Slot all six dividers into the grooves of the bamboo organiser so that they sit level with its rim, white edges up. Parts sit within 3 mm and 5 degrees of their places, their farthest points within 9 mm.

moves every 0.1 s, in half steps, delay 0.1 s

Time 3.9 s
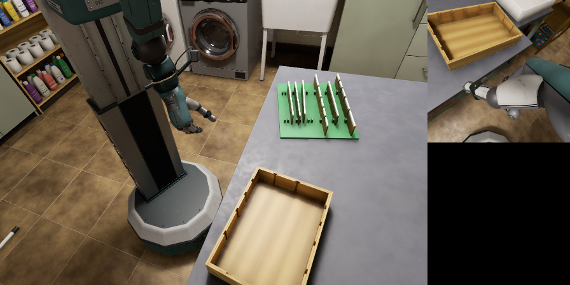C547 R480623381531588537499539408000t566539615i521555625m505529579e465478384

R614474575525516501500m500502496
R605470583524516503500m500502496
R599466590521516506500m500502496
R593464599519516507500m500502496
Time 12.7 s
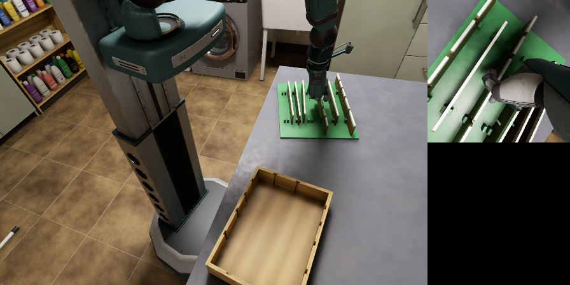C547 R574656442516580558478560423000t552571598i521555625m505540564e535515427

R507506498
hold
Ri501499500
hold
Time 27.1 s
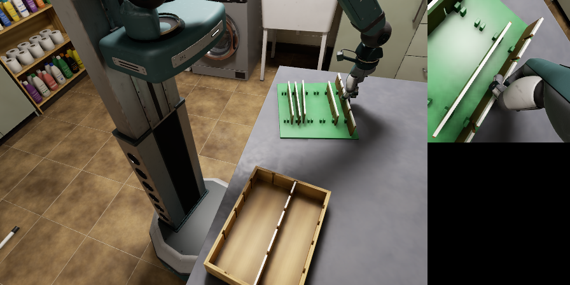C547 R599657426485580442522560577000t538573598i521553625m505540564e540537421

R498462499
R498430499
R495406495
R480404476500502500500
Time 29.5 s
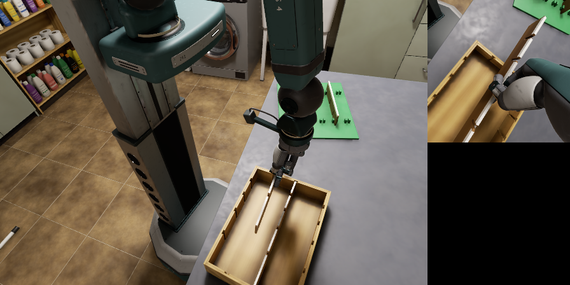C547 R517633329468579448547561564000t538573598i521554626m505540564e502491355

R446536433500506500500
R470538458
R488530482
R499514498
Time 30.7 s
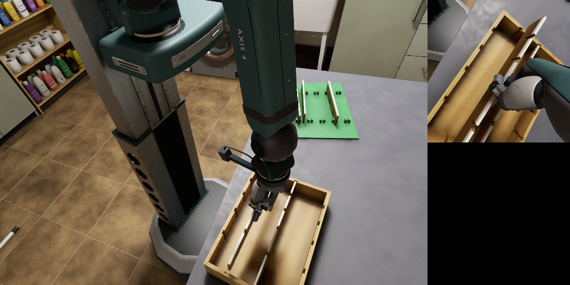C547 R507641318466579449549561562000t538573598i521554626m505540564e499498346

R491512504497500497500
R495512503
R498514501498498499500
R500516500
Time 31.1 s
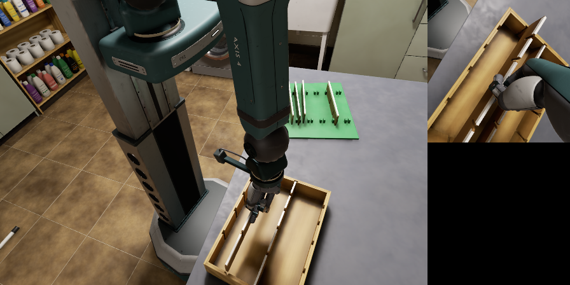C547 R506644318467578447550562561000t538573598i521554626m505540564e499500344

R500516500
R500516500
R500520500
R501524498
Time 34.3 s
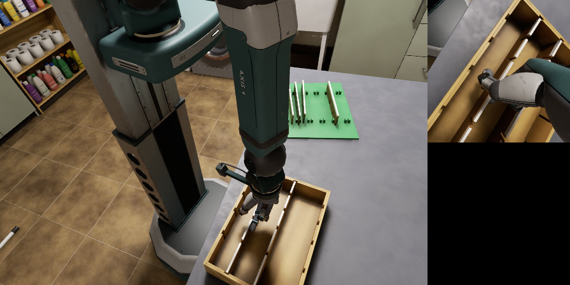C547 R506651318468578447550562561000t557567599i521554625m505540564e500506342

R517420536500498500500t499500502
R534436565501496498500t497500503
R549464593501494498500
R556488611502492499500t497499502
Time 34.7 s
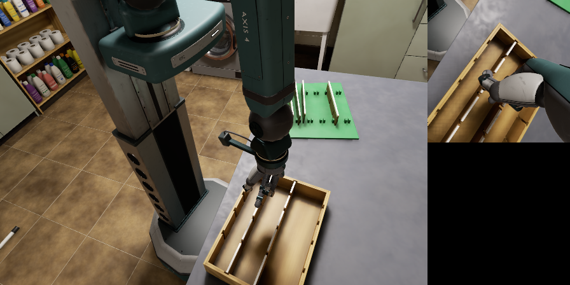C547 R512637330470578446549561562000t554566602i521554625m505540564e503492354

R558500618502490499500
R560502619501492498500t499499501
R562502621501492496500
R562500621502492499500t500500501
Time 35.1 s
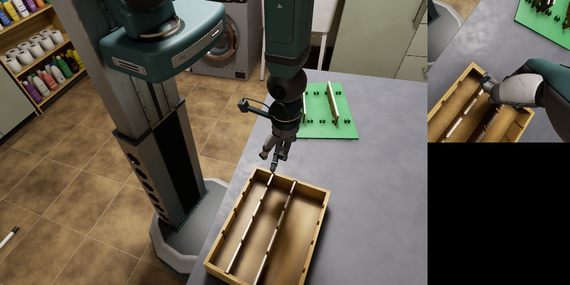C547 R525637355475580445545560566000t553565603i521554625m505540564e516491370

R562502621502490499500
R562502621502490499500
R561502623502492499500t500500501
R563502624502492499500
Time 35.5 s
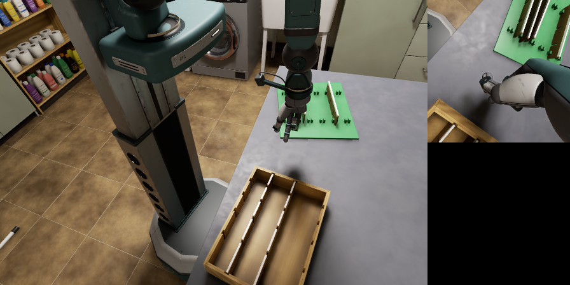C547 R538637380479581445541558570000t553565604i521554625m505540564e524491391

R563502624502492499500
R561502623503492497500t500499500
R561502623502492499500
R561502623502490499500
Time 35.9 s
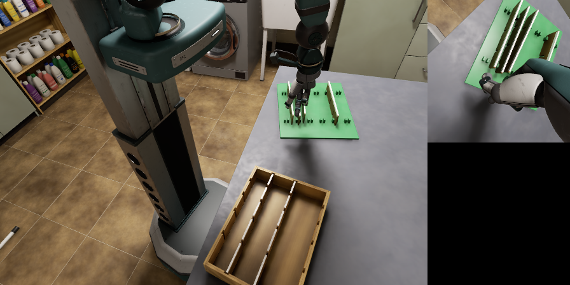C547 R551637405483582445537557573000t553565604i521554625m505540564e527493410

R561502623502490499500t500501499
R560506619502492499500
R552526604502494499500
R541544582502494499500t499501499
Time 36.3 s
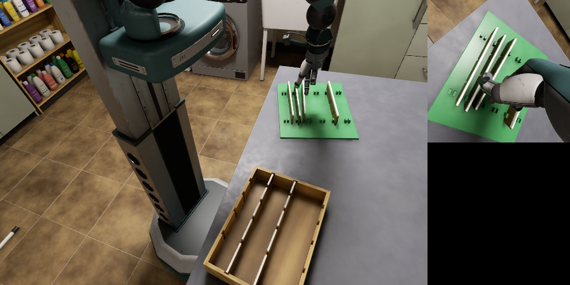C547 R563639429487583445533555576000t553565603i521554625m505540564e529499425

R525546551
R511536522
R503520505
hold
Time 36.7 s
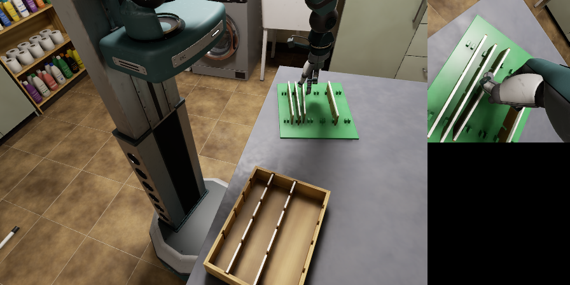C547 R566647436488583446532555577000t552566603i521554625m505540564e531507429

Rt501499501
hold
Rt493505498
hold
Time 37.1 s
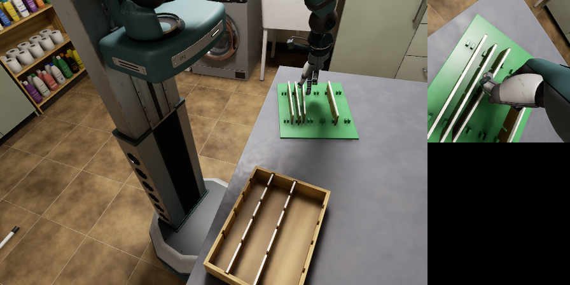C547 R567647436488583446532555577000t551567603i521554625m505540564e531507430

hold
hold
hold
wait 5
R498510501
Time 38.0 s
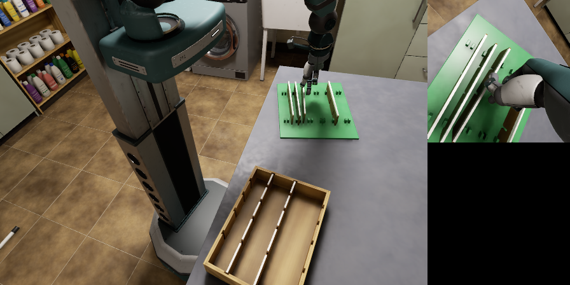C547 R567647436488583446532555577000t545571601i521554625m505540564e531507429

R497520503
R498524501
R498522501
R498518499
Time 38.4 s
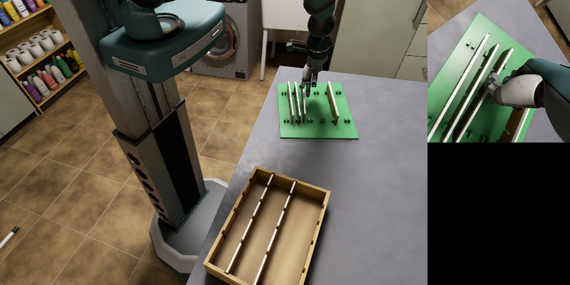C547 R566651436488583446532555577000t545571601i521554625m505540564e533511430

R500516500
R500518500
R500518500
R500516500
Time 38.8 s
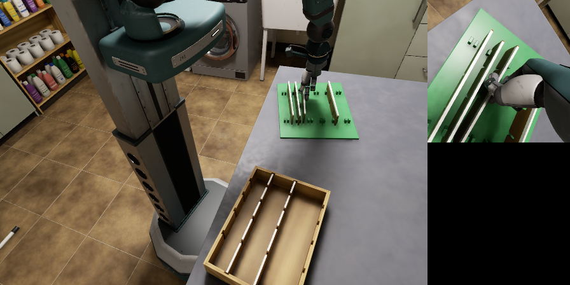C547 R566655436488583446532555577000t545571601i521554625m505540564e534514431

R500514500
R500510500
hold
hold
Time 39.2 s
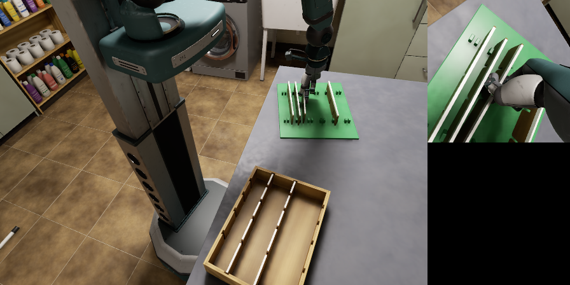C547 R566657436488583446532555577000t545571601i521554625m505540564e534516431

hold
Rt489506496
hold
Rt489506496i500501500
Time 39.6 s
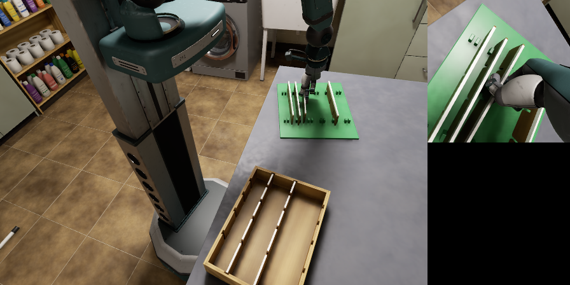C547 R566657436488583446532555577000t539573600i521554625m505540564e534516431

Rt487506495i501501500
hold
Rt488506495i503499500
Rt488505496
Ri502497500
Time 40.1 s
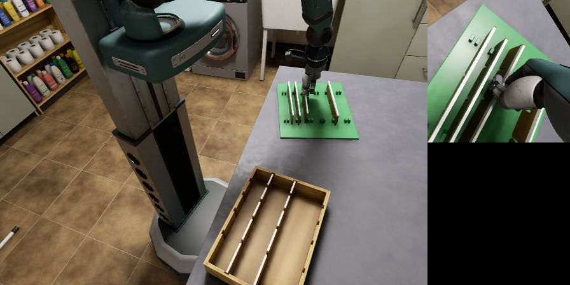C547 R566657436488583446532555577000t538573600i521555625m505540564e534516431

Rt487505497i502495500
hold
hold
hold
R500484500
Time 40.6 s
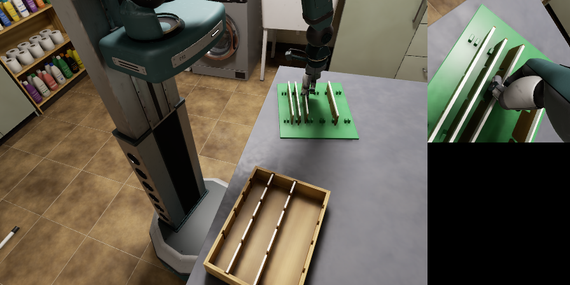C547 R566657436488583446532555577000t538572601i521557627m505540564e534516431

R498462499
R498428499
R497404497500504500500
R494402478502524501500
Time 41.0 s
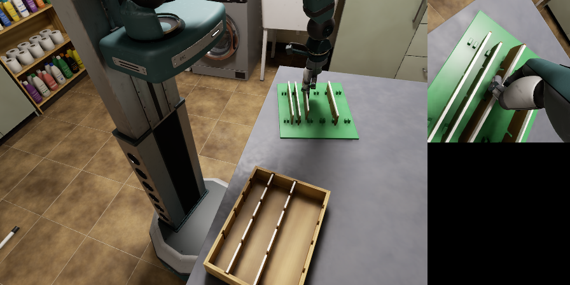C547 R566646436488583446532555577000t538572601i521558627m505540564e530504429

R488420455503546503500
R482454437505564504500
R479484428505574504500
R477498425505578505500
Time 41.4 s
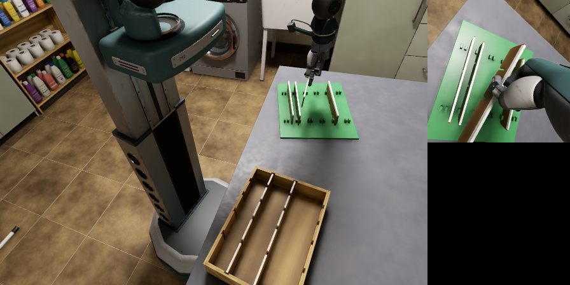C547 R562633427469584456557553562000t538572601i521558627m505540564e526494420

R478500423505578505500
R476500421505578504500
R473500420503578503500
R472500422504578501500
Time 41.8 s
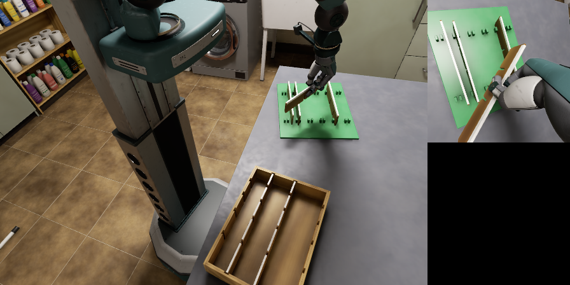C547 R556633412449584483581554523000t538572601i521558627m505540564e526492407

R472500422504578501500
R470500421503578503500
R468500421503578503500
R470500423504578501500
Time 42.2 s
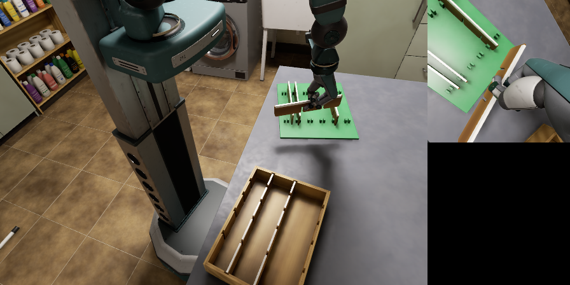C547 R550633396447583517580555476000t538572601i521558627m505540564e524490394

R468500422504578501500
R466500422504578501500
R465500424504578501500
R465500426504578501500
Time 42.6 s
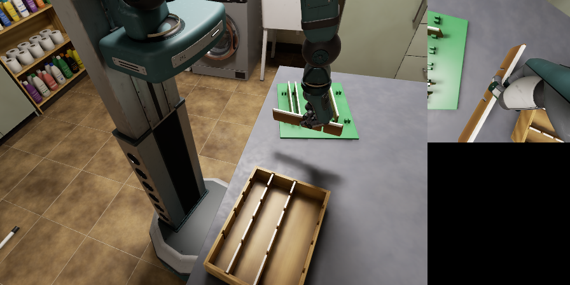C547 R544633381465582545553557437000t538572601i521558627m505540564e519489381

R465500426504578501500
R465500426504578501500
R464500428502578501500
R464500430502576501500
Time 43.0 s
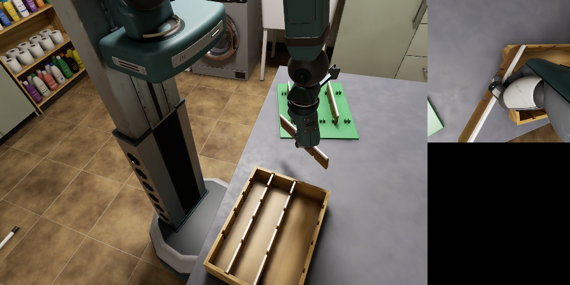C547 R538633366495581559510559420000t538572601i521558627m505540564e513488369

R465500432502576501500
R465500432503578503500
R465500432503578503500
R464500434502578501500
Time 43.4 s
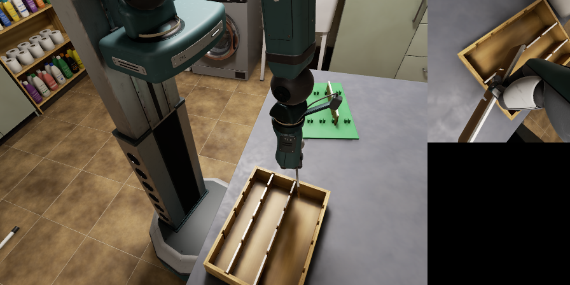C547 R531633351527580553464560429000t538572601i521558627m505540564e506488360

R466500436502578501500
R468500437501580502500
R468500435501580502500
R468500437501578502500
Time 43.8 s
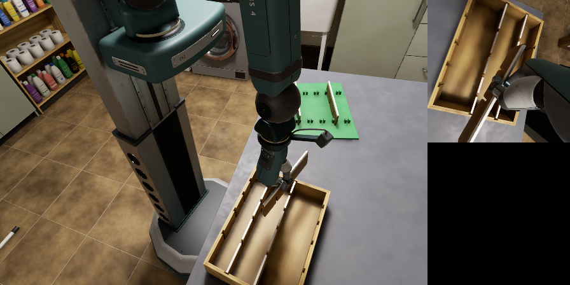C547 R525633337552580531430560461000t538572601i521558627m505540564e499489354

R470500438501578502500
R472500438501578502500
R474500437499578502500
R474500437499578502500
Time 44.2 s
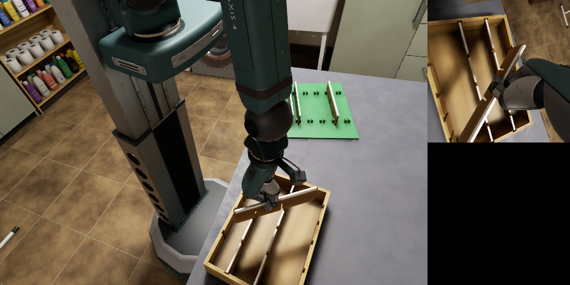C547 R519633322559581499419559506000t538572601i521558627m505540564e494490349

R475506439501578504500
R480528447501568502500
R485548458499554502500
R491546475499532502500
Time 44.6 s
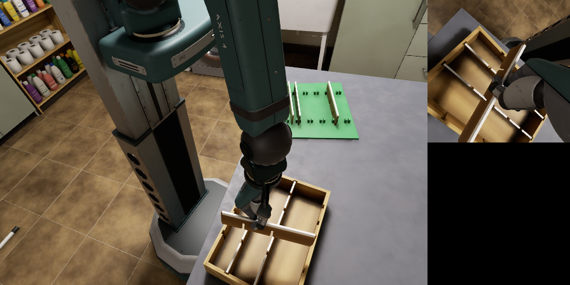C547 R513637309548582470432557546000t538572601i521558627m505540564e493497343

R496532491500512500500
hold
R499504502500500500500
hold
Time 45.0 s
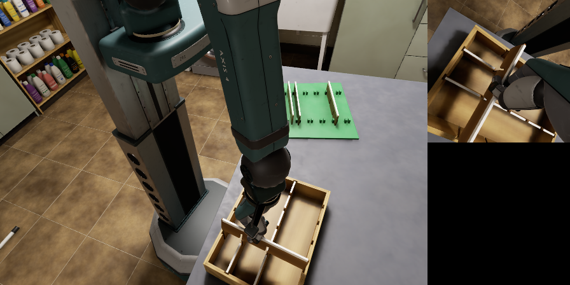C547 R512642306545582465437557553000t538572601i521558627m505540564e493501341

hold
R500502500498500499500
R499508502493500496500
R499512502491500495500
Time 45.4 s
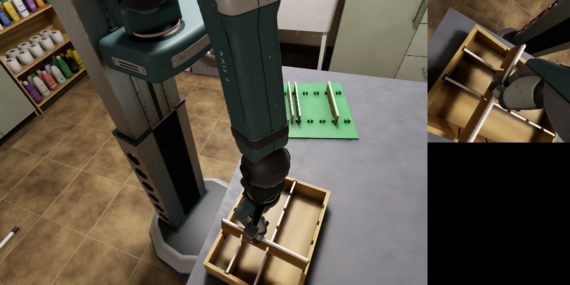C547 R512643306546581464437558552000t538572601i521558627m505540564e493501340

R499512502
R499512502498500499500
R500510500498500499500
R500510500
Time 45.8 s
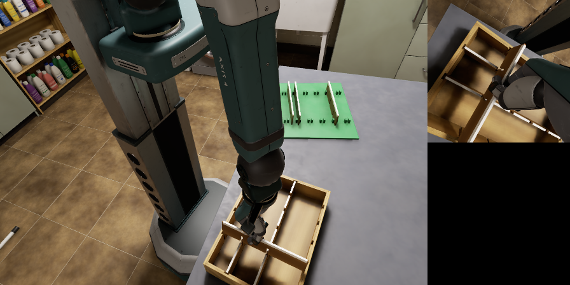C547 R512646306547579461438561550000t538572601i521558627m505540564e494503340

R500510500
R500512500
R500512500
R500512500
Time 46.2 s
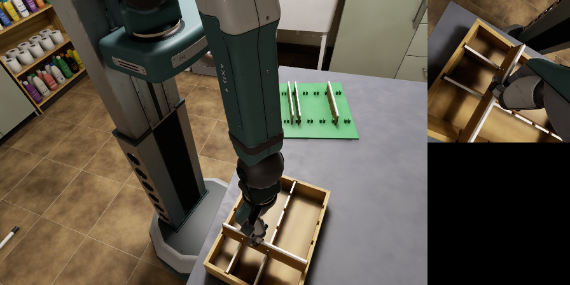C547 R512648306547579461438561550000t538572601i521558627m505540564e494505339

R499512498
R499512498
R501512498
R501512498
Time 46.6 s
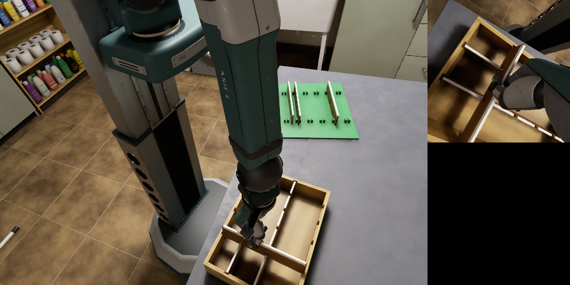C547 R512650306547579461438561550000t538572601i521557627m505540564e495507338

R501514496
R501518496
R501520496
R501524496
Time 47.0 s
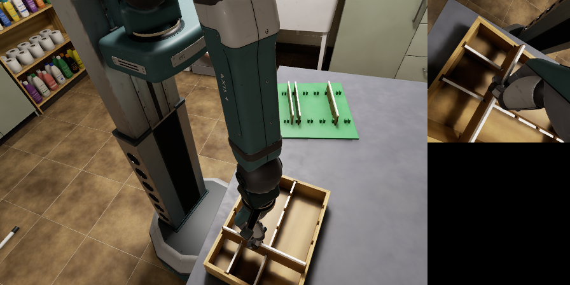C547 R512651306547580462438561550000t538571601i521555627m505540564e495508338

R501500496
hold
R503500497
hold
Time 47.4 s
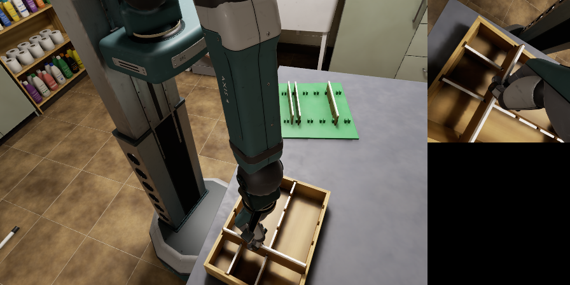C547 R512651306547580462438560550000t538571602i521557627m505540564e495507338

hold
hold
Rt504489509i500499500
Rt511475515i500499500
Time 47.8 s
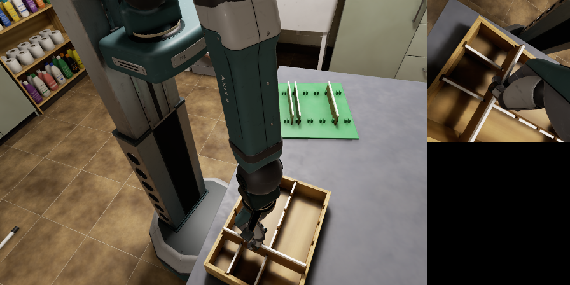C547 R512651306547580462438561550000t539571602i521557627m505540564e495507338

Rt511474514i500500499
Rt515472509i500501500
Rt512499497i500501500
Rt509512491
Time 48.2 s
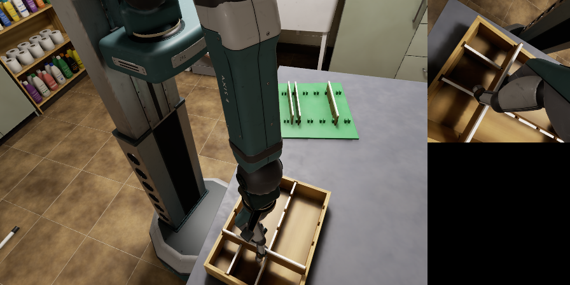C547 R512651306547579461438561550000t556542616i521557627m505540564e495507338

Rt506517489
Rt505511491
Rt504505496
hold
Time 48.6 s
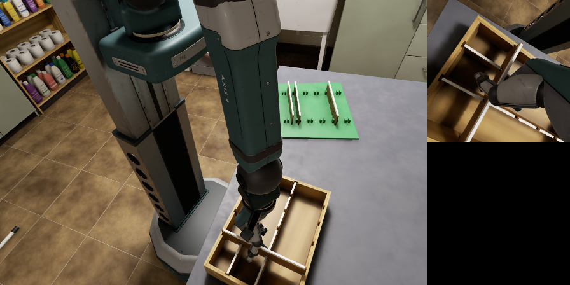C547 R512651306547579461438561550000t563559605i521557627m505540564e495507338

Rt500501499
Rt499501499
R500496500
R500478500
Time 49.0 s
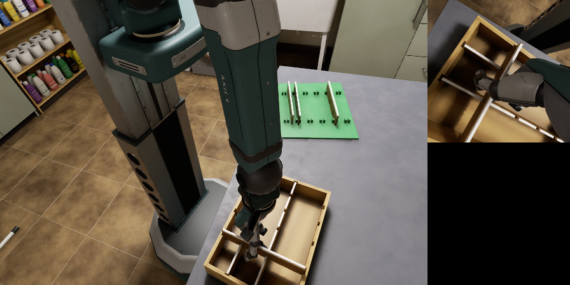C547 R512650306547579461438561550000t563560604i521557627m505540564e495507338

R500460500
R497452497
R493456496t498501501
R491482493502500501500
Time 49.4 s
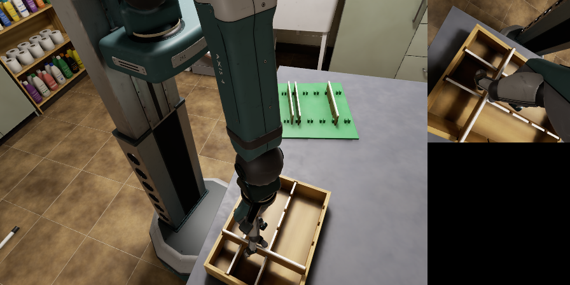C547 R511642306547579461438561550000t563560604i521557627m505540564e492500341

R492508492t495502501
R493520494t494502501
R497520497t494502500
R500518500t496502500
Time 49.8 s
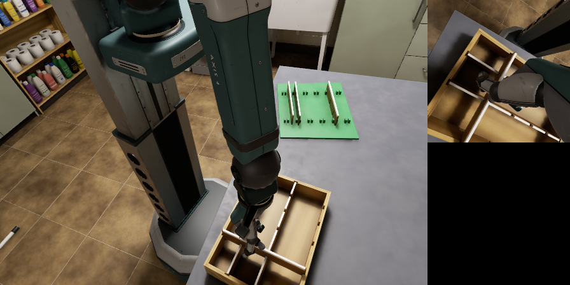C547 R510644304547580462438560550000t556563605i521556627m505540564e492502339

R502518501
R502518501
R501516498
R500516500
